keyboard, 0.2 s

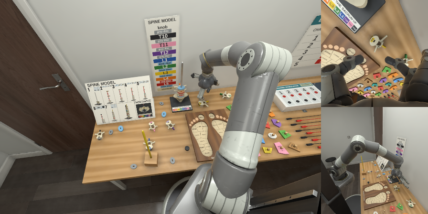R 244 736 685, 9 100 0, 61 -6 79, 56, tips 0 -41 164, 30 124 157, 0 39 166, -30 123 159. Base. Camera 858, -6 77 63, 100 8 0

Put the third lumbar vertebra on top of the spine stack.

> a2 f20 w3 i1 q20 j1 x1
